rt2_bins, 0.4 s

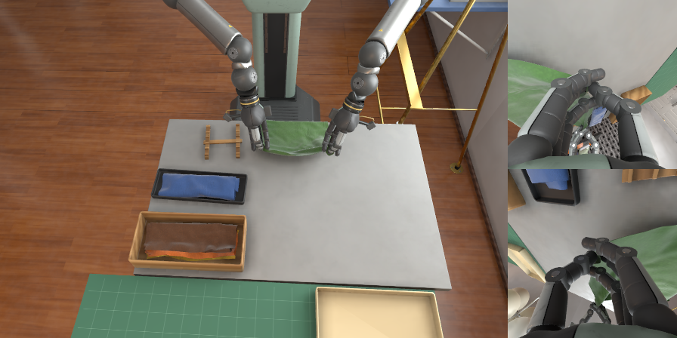R 727 -36 878, 41 20 -89, -91 0 -42, 0, tips 0 -2 143, 23 -5 143, 0 12 150, -23 -8 143. L 737 193 879, 41 -31 -86, 90 0 43, 0, tips 0 3 143, 23 8 143, 0 -10 150, -23 7 143. Base. Camera 1456 16 1870, -54 -6 -84, -5 100 -4

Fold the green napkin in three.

0 125 128 120 128 119 128 255 128 128 128 128 128 128 128 128 128 128 128 128 120 129 121 133 118 129 255 128 128 128 128 128 128 128 128 128 128 128 128 128 128 128
